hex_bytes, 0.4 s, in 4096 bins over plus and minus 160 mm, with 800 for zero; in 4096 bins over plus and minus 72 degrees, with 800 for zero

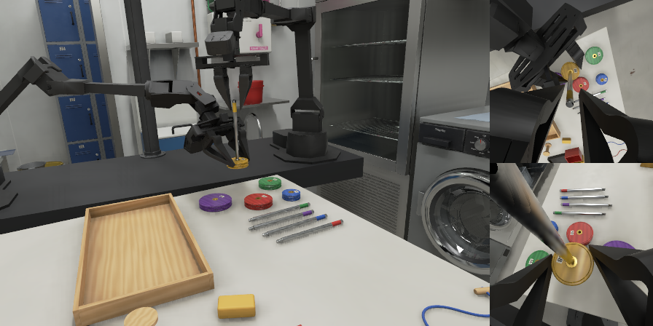R -26 214 725, 51 71 -49, -67 -2 -74, 47. L -25 91 731, 1 100 -3, 98 -1 -19, 20. Camera 294, -1 29 96, 100 5 0

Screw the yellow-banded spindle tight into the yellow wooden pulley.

8008008008008008005E38017FC7FD80580624DB2B
